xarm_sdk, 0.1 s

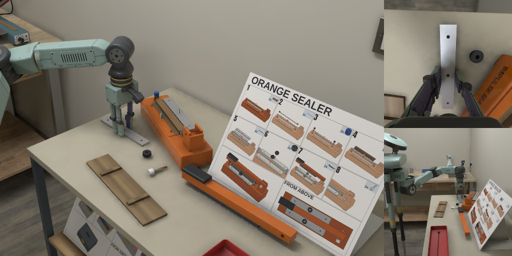R 682 -10 862, 0 0 -100, 100 -1 0, 30. Base. Camera -86 -970 1630, 63 56 -53, 68 -73 3
arm.set_servo_cartesian([681.9, -9.6, 861.9, -180.0, 0.1, 89.5])
arm.set_gripper_position(210)
base.move(0.0, 0.0, 0.0)

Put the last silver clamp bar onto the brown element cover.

arm.set_servo_cartesian([682.6, -10.4, 870.9, -179.9, 0.2, 89.5])
arm.set_gripper_position(169)
